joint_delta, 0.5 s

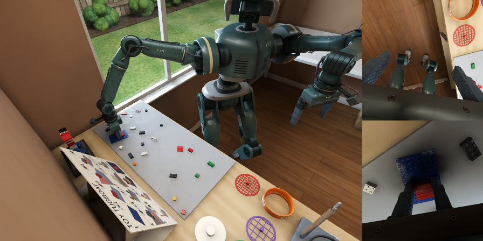R joints 32 113 -104 79 142 -40 14, 45 -694 28, -6 4 -100, -97 -22 5, 31. L joints 109 14 -93 80 -72 95 -114, 475 21 310, 0 0 -100, 0 -100 0, 110. Torso joints 369. Base. Camera 851 -541 797, -71 18 -68, 28 96 -4

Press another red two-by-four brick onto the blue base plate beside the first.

R532515465522521544471515 B500500500
